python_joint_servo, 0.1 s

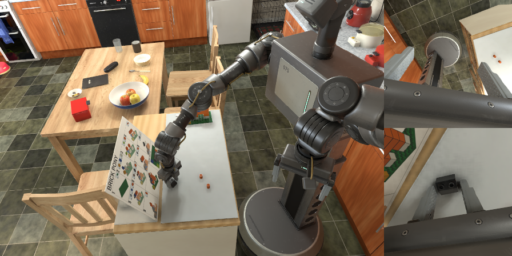R joints 76 -5 -119 32 -62 15 12, 630 -105 31, 0 0 -100, -84 -54 0, 41. L joints 154 51 -122 135 -79 41 -154, 351 340 462, 0 0 -100, 64 -77 0, 110. Torso joints 880. Base. Camera 701 633 1078, -19 -70 -69, -94 33 -8
right.servo_j([1.328, -0.095, -2.084, 0.567, -1.088, 0.260, 0.217])
right.gripper.move(0.041)
left.servo_j([2.688, 0.890, -2.124, 2.351, -1.383, 0.722, -2.685])
left.gripper.move(0.110)
torso.move(0.880)
base.move(0.000, 0.000, 0.000)

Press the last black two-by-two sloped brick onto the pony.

right.servo_j([1.313, -0.108, -2.099, 0.534, -1.077, 0.272, 0.208])
left.servo_j([2.688, 0.889, -2.123, 2.351, -1.383, 0.722, -2.684])
